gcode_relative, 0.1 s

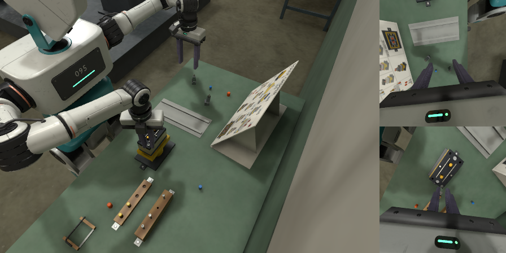R 415 -24 159, 0 0 -100, 87 49 0, 17. L 344 371 228, 0 0 -100, -100 -1 0, 65. Base. Camera 781 -351 882, -31 52 -80, 86 52 1

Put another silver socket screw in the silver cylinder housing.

T1 G91 G1 X16.7 Y-13.1 Z-3.5 A0.1 B-0.1 C-2.0 S21.8
